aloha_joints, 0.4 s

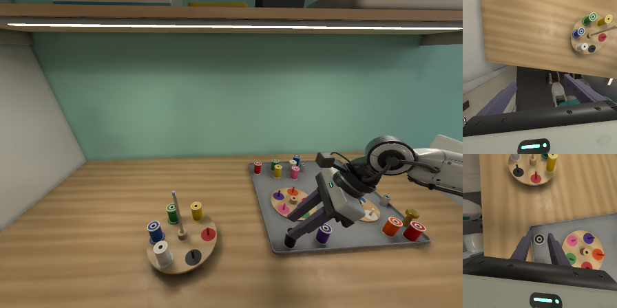R joints 73 91 -71 128 -78 65 -22, 382 -285 86, 26 40 -88, 84 -54 0, 42. L joints 145 53 -112 103 -53 105 -131, 370 269 297, 0 0 -100, 0 -100 0, 128. Torso joints 277. Base. Head -20 30. Camera 155 -31 471, 82 -29 -50, -34 -94 0
[2.539, 0.918, -1.959, 1.805, -0.928, 1.838, -2.280, 1.00, 1.277, 1.594, -1.236, 2.237, -1.361, 1.136, -0.388, 0.33, 0.277, 0.000, 0.000, 0.000, -0.346, 0.523]

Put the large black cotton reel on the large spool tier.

[2.539, 0.918, -1.959, 1.805, -0.928, 1.838, -2.280, 1.00, 1.252, 1.586, -1.253, 2.236, -1.395, 1.113, -0.384, 0.33, 0.277, 0.000, 0.000, 0.000, -0.344, 0.524]
